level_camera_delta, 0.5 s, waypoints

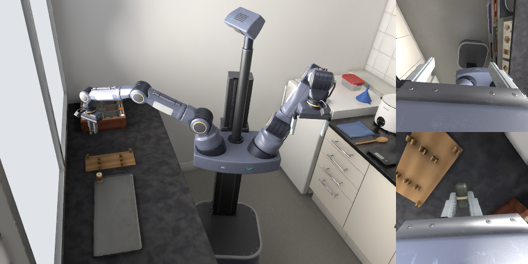R -538 1099 1619, 1 100 0, -89 1 47, 23. L 469 731 1124, 0 100 0, -100 0 2, 110. Base. Camera 1248, 3 56 83, 100 -5 0

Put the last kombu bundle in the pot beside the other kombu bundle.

R492498513500501501498 L501500499 B500500500
